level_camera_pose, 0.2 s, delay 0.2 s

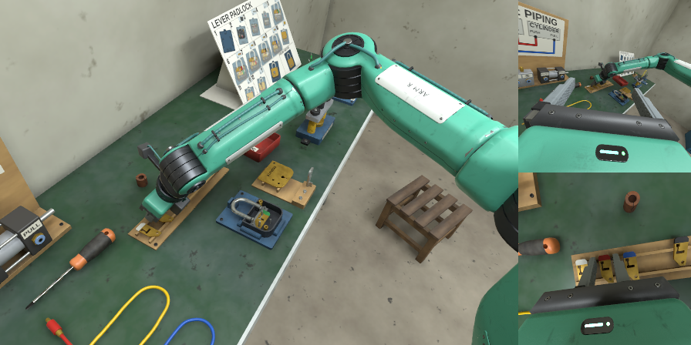R -191 645 517, -41 88 23, 48 -1 88, 31. L -84 359 66, -22 7 97, 96 -15 23, 110. Base. Camera 675, 5 70 71, 100 -7 0
R452661379459588523548499588031 L479590266478507597596485523110 B500500500

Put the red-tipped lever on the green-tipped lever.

R452662379459588523548499588000
